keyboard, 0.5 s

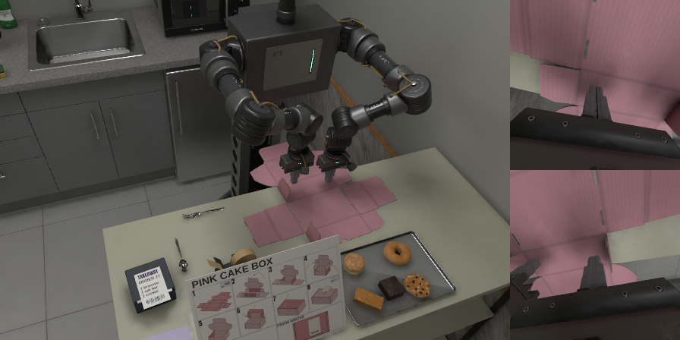R 193 1109 1042, 1 100 0, -92 1 -40, 0. L 334 1161 1103, 0 100 0, -92 0 -40, 0. Base. Camera 1194, 3 71 70, 100 -5 0

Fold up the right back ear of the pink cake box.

R> f22 s1 L> d59 r50 w25 z5
